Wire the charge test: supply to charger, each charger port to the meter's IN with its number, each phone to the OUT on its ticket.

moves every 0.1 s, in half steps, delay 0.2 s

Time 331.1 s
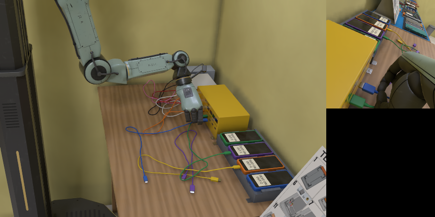C530 R544701574523597510515507401000t520547629i525563632m508554576r487551568e443641563

hold
hold
R505496502499500503500
R510494502498500505500
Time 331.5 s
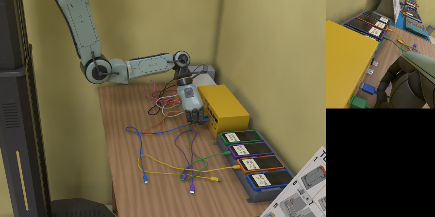C530 R544701574523597510515507401000t521548629i525562632m508554576r487552567e444641564

R513496502500500504500
R518496504504498503500
R521496505
R523494506504500500500
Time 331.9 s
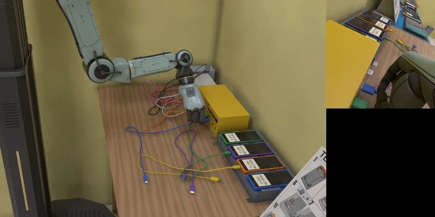C530 R545701574520598510514507401000t520548629i525563632m508554576r487552567e446641564

R522496507
R526494507504500500500
R528494506
R523494506
